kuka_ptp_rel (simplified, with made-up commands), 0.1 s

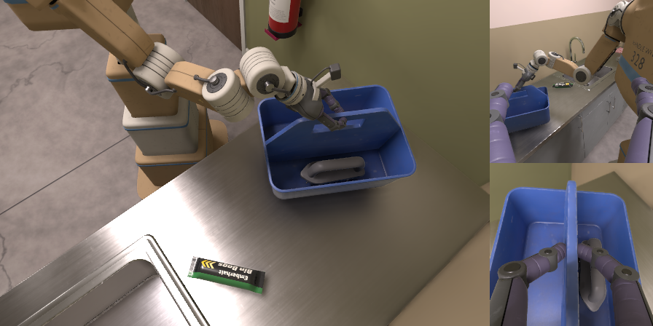R joints 29 5 38 89 -56 -69 106, 567 -419 237, 75 3 -66, 5 -100 1, 5, tips 0 -11 145, 0 11 146. L joints 45 45 -16 119 -61 40 160, 307 104 521, -17 -98 -7, -98 17 -6, 126, tips 0 75 146, 0 -74 147. Torso joints 744. Camera 358 -794 793, -1 44 -90, 100 -5 -3

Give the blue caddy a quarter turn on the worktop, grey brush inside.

R: PTP_REL {A1 2.41, A2 0.18, A3 4.45, A4 -2.58, A5 -9.08, A6 -0.87, A7 1.18}
R: GRIP(0.0)
